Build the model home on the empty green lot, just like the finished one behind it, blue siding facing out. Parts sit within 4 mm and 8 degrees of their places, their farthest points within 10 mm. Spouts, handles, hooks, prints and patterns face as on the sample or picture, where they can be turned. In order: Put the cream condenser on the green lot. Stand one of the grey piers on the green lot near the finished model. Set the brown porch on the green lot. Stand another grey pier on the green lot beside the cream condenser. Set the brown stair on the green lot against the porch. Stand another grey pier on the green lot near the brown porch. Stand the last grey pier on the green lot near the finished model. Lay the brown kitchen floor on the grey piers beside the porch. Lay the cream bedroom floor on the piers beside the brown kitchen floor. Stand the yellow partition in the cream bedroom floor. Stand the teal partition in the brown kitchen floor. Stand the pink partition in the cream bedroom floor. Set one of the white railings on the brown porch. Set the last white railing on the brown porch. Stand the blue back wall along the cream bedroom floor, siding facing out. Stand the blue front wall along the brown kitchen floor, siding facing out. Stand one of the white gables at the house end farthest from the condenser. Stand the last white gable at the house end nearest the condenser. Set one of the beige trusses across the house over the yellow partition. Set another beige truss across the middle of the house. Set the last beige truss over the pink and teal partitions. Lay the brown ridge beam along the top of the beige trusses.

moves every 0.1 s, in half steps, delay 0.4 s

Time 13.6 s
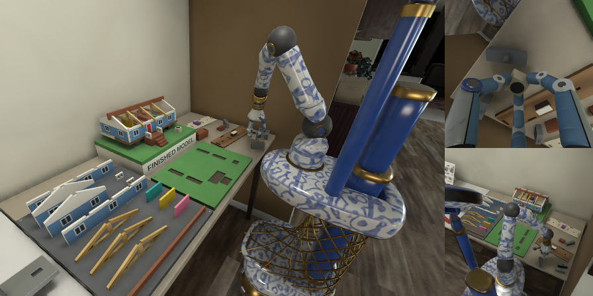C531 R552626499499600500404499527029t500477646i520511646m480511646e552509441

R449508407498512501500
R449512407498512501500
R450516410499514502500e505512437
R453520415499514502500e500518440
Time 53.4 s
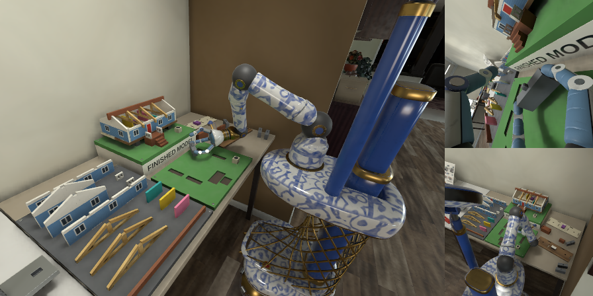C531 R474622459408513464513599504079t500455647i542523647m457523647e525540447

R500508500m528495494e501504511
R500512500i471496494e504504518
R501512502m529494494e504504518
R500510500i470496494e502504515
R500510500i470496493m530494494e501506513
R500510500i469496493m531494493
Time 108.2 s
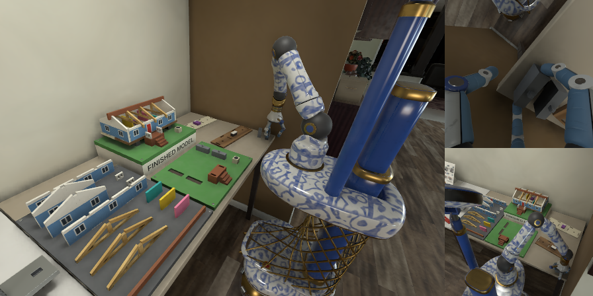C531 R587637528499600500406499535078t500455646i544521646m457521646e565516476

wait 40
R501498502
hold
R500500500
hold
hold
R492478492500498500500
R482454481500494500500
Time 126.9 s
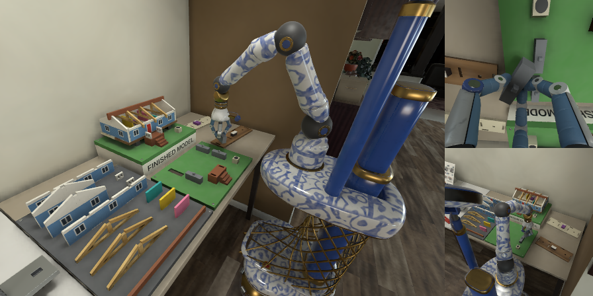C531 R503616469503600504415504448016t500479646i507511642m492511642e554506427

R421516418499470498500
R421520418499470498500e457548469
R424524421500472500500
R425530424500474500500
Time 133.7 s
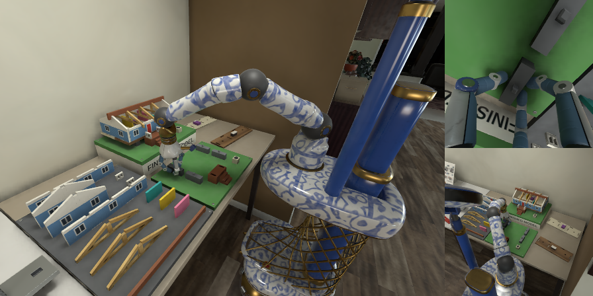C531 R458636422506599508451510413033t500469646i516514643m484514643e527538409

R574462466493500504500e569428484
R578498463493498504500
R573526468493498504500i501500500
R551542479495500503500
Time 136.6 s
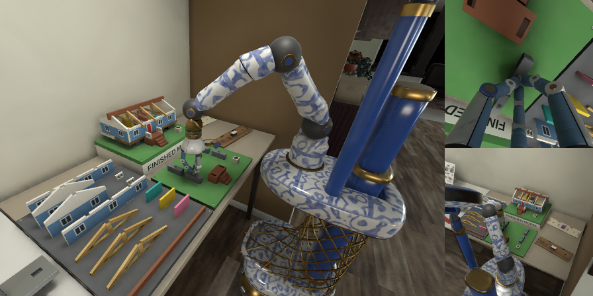C531 R480625412500600500451500413003t500495647i510506647m490506647e546516406

Ri495497496
Rt500505498
R500504500i495497498
R499510502
R499512502m505497497
R500510500i495497497
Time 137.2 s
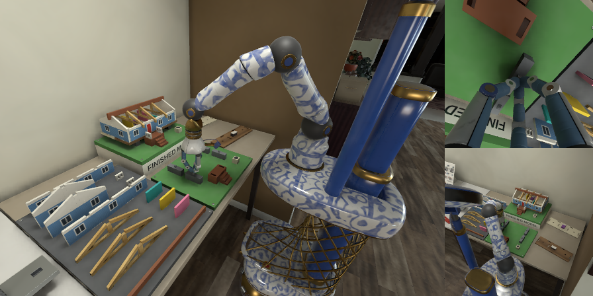C531 R480625412500600500451500413000t500494647i507505647m493504647e546516406

R500508500t500504497
R502508501
R502510501t500506497
R500514500t500508497i493495496m508495495
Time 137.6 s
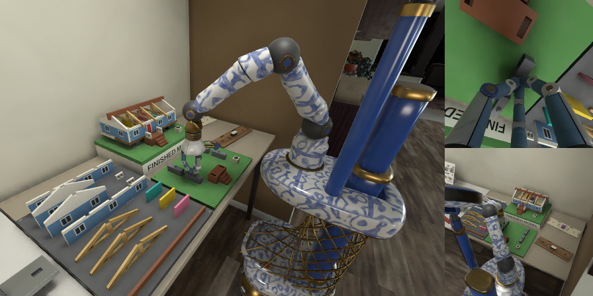C531 R480627412500600500451500413000t500495647i507505647m493505647e545516406

R500516500
R500520500i492494495
R501524498t500507497i492494496
R500528500
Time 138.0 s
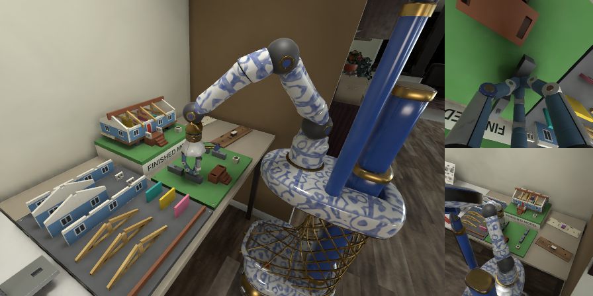C531 R480629412499600500451500413000t500495646i507505646m493505647e545517406

R498530499
hold
hold
R499510498
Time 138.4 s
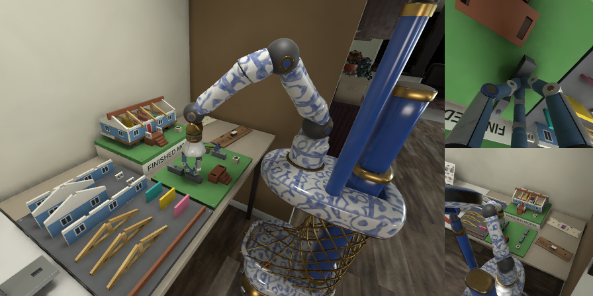C531 R480629412499600500451499413000t500497646i507506646m494505646e544517406

R499494498
R499484498501500498500m508494496
R498480499
R500486500t500506496i492493495m509493495
Rt500507496i491493494m510492494
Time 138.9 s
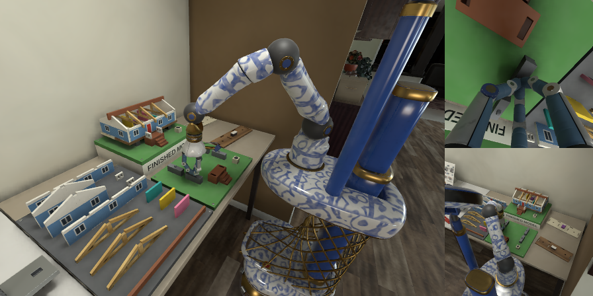C531 R480629412499600500451499413000t500497646i507506647m494505647e545517407

Rt500508495i489492493m511492493
Rt500510495i488492492m512492492
R503498505t500509495
R513488528500510500500t500498498i498498496m502498496e509492505
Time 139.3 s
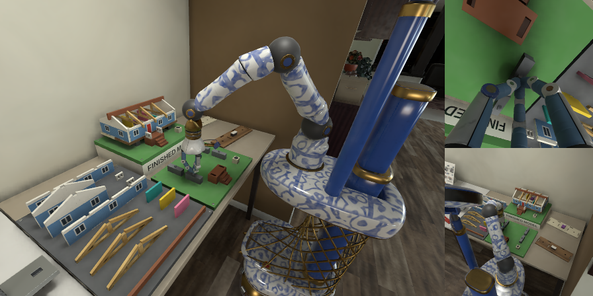C531 R480626412500600500451500413000t500496647i507505647m493505647e546516407

R525480554500524500500t500483500i517509500m483509500e519482514
R536480580500538500500t500466501i529516500m472515500e520476524
R544486597500548500500t500470501i529516501m471516501e519476530
R546490604500554500500t500477499m480511500
R548492606500554500500t500489499
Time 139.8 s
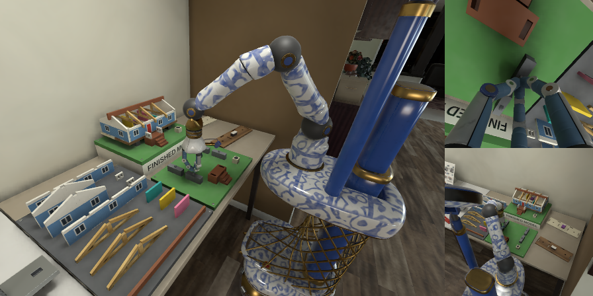C531 R481625414500600500449500414000t500495647i507505646m493505647e547515407

R548494606501550498500
R548496606501546498500t500498500
R546500606501546498500e498498531
R546500606500544500500e494500529
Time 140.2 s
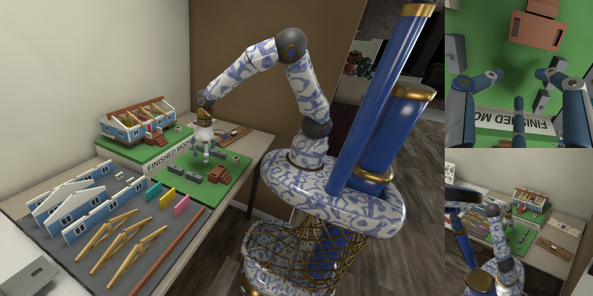C531 R490622433500600499424499435062t500462647i534520647m466520647e551510413

R548502604502544501500
R548502606502544499500
R548504606501544498500
R548506606500544500500
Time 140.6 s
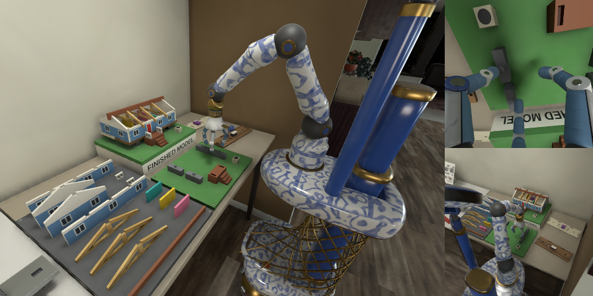C531 R500621456500600499406500466071t500456647i538521646m462522647e553508421

R548508604502546501500e478520544
R546508604502546499500
R546512604502548499500
R548514604500552500500
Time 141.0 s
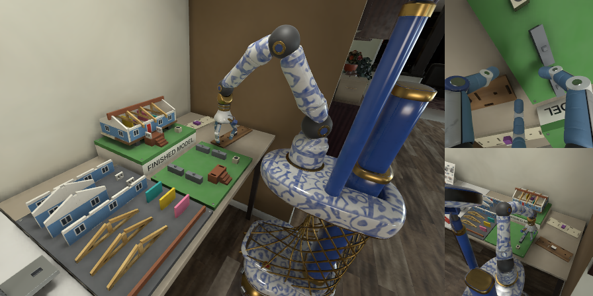C531 R510621479500600499400500498071t500456646i538522646m462522647e550508430

R545518599500548500500
R541522594502542501500e477540560
R533526575502530501500e480538551
R525526552502518501500
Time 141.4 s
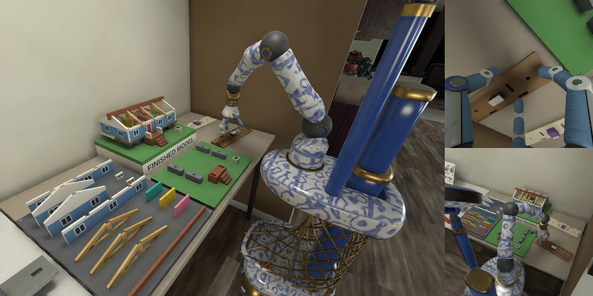C531 R520624501500600499405500532071t500456646i538522646m462522647e546513441

R513518528
hold
hold
hold
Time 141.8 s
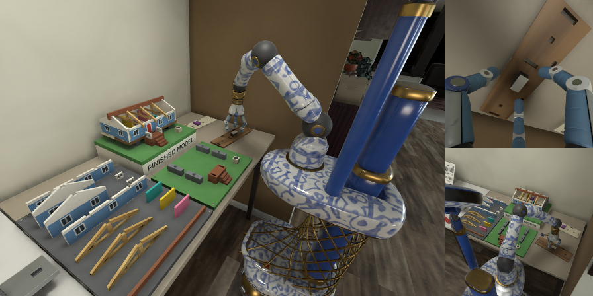C531 R528628520500600499420501559071t500456646i538522646m462522647e541521454

R500516500t500503500i498499500m502499500
R499532498502500501500t500505500i496498500m504498500
R499536498
R500528500t500501500i499500500m501499500
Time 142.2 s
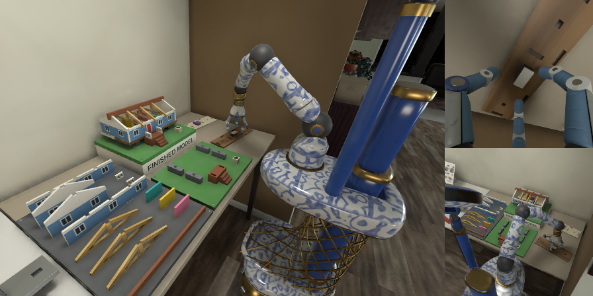C531 R530631524499600499422500562071t500456646i538522646m462522647e540524457

R502516501t500504499i494497499m506497499
R500506500t500502500i498499500m502499500
Rt500504499i495497499m505497499
Rt500500501i501500501m500500501
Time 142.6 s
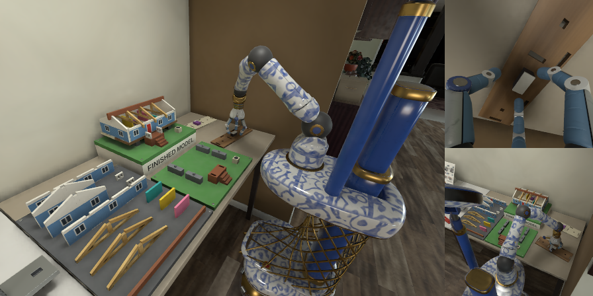C531 R530636524499600500422499562064t500460647i535520646m465520647e539526458

Rt500502500i499499500m502499500
Rt500504501i497498501m503498501
Rt500505500m504497500
Rt500505500i496498500m504497500
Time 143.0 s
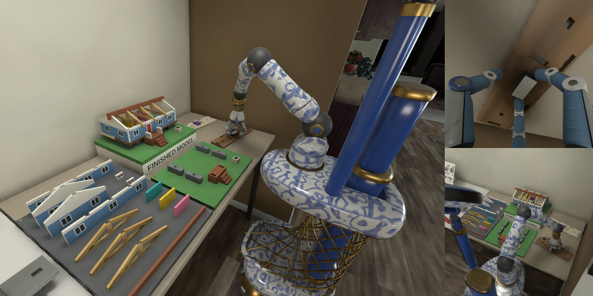C531 R530638524499600500421499562056t500464646i531518646m469518646e539527459

Rt500505500i495497500m505497500
Rt500505500i499500500m501500500
Rt500505500
Rt500505500
Rt500505500
